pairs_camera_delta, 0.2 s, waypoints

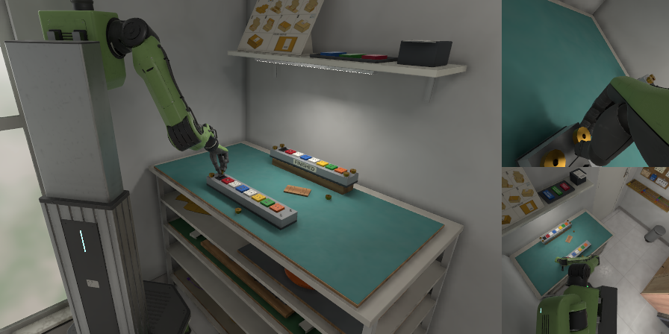R -136 13 1449, 16 94 30, 36 -34 87, 16, tips 12 28 124, 17 60 126, 5 58 125, -10 41 58. Base. Camera 1483, 1 -92 -40

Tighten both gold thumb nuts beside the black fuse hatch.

position x=+1 y=+2 z=-2 rotation rx=+1.4 ry=+2.8 rz=+3.7 grip=-16 thumb thumb_x=+9 thumb_y=+37 thumb_z=-17 index index_x=+3 index_y=-24 index_z=-11 middle middle_x=+0 middle_y=-18 middle_z=-11 ring ring_x=+0 ring_y=+1 ring_z=-2 | base forward=+0 left=+0 turn_left=+0.0
